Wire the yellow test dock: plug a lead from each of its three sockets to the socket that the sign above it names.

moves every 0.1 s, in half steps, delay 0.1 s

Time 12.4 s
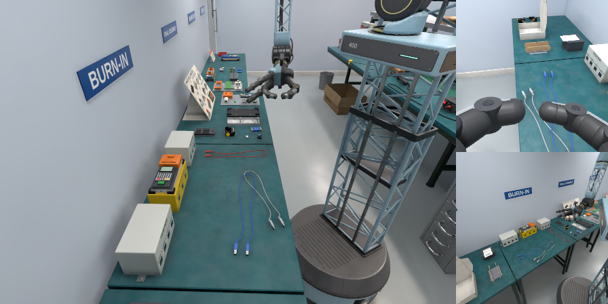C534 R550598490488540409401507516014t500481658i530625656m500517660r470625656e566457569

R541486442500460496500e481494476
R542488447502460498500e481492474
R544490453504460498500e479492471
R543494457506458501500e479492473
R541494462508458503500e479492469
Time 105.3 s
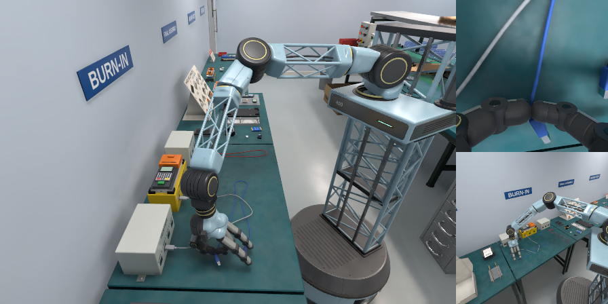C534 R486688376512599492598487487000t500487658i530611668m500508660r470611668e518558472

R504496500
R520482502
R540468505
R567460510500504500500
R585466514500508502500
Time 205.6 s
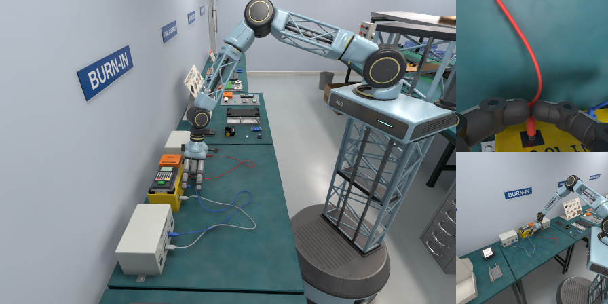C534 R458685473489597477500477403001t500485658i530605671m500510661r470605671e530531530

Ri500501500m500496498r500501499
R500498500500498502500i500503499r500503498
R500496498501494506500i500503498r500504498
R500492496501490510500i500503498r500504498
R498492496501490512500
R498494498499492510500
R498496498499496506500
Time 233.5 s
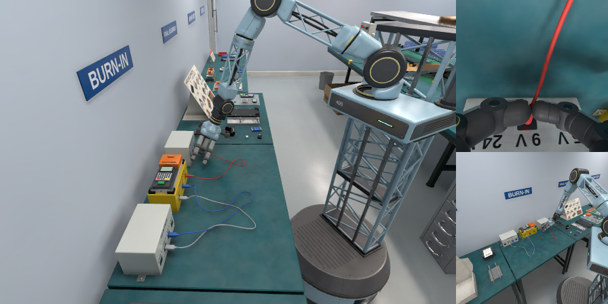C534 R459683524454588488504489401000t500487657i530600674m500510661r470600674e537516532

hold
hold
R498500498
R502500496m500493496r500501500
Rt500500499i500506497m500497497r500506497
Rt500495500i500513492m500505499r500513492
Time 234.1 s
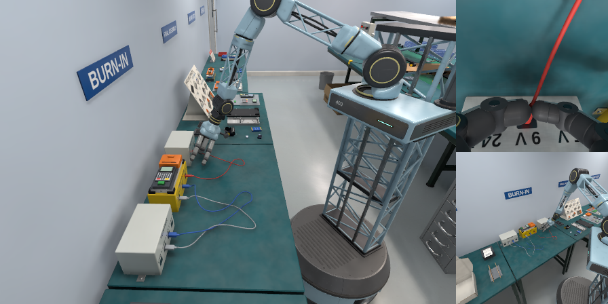C534 R459683524454588488504489401000t500486658i530602672m500509661r470602672e537516531

Rt500491501i500516489m500511500r500516489
Rt500491501i500515489m500512500r500515489
Ri500511492m500508500r500511491
Ri500507495m500504500r500507494
Rt500499500i500503497r500504497
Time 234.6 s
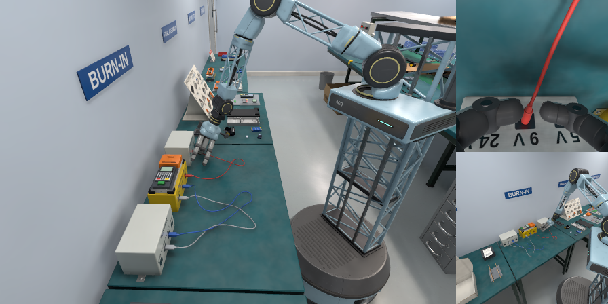C534 R459683523454588488505489401018t500478658i530622660m500519660r470621660e536516531

hold
Ri500501499
R502496500t500499500i500503497m500501500
R514478500t500495500i500503497m500505500
R528456499t500492500i500504496m500508500
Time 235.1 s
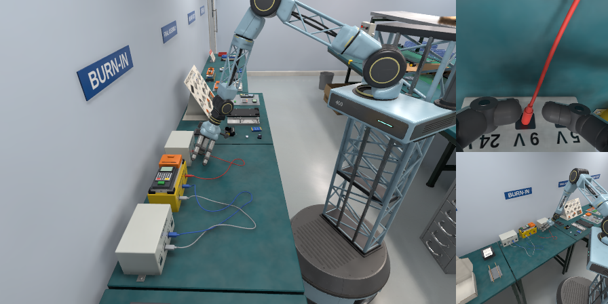C534 R459683523454588488505489401021t500477658i530621660m500521660r470625657e537516531

R544434499t500489500m500511500
R559426497t500488502i500505496m500511502
R569422496504502504500t500488507m500512507
R575424495507504509500t500489511i500504496m500512512
R575424493511506511500t500490511i500501499m500509511
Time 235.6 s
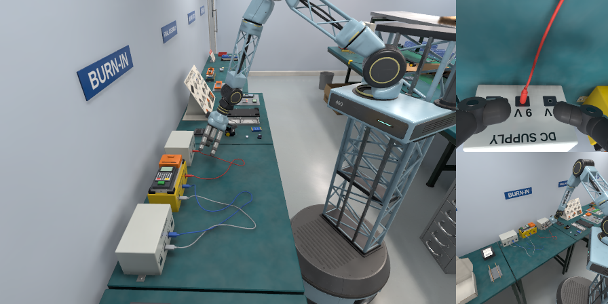C534 R471668523453587489504490401048t500464660i530623658m500535662r470625657e545499526

R573428496511506511500t500494508
R566434500511506511500
R559444499509506509500t500498502
R547456495507504507500t500501500e532460463
R534466498t500501499e528468483
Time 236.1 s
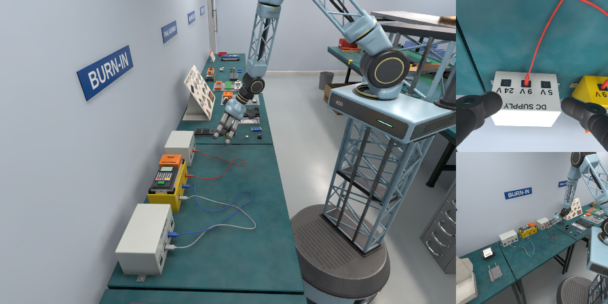C534 R488650522444583498500498400067t500453672i530624657m500544673r470625657e553481504

R520480500e517482492
Re507492495
hold
hold
hold
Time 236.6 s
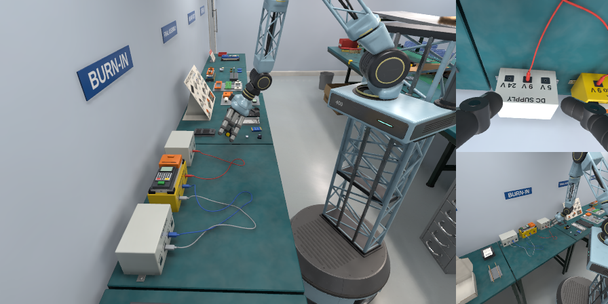C534 R493646522443582500499500400066t500454672i530624657m500544673r470625657e557477502

hold
hold
hold
hold
hold
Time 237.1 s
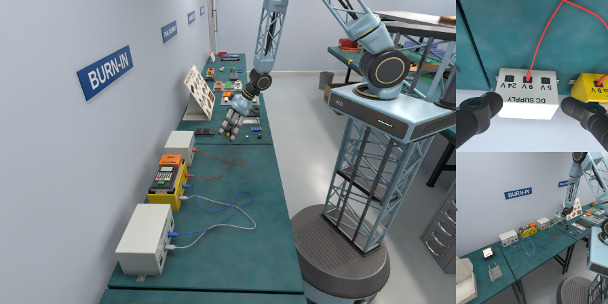C534 R493646522443582500499500400066t500454672i530624657m500544673r470625657e557477502

hold
hold
hold
hold
hold
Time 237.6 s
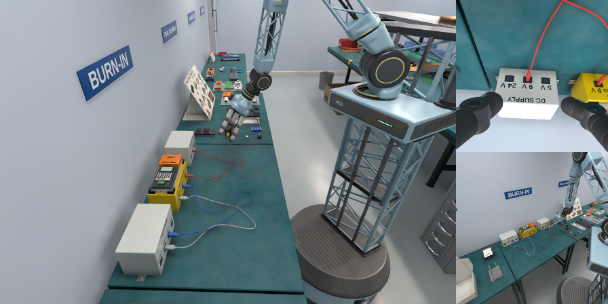C534 R493646522443582500499500400066t500454672i530624657m500544673r470625657e557477502

done
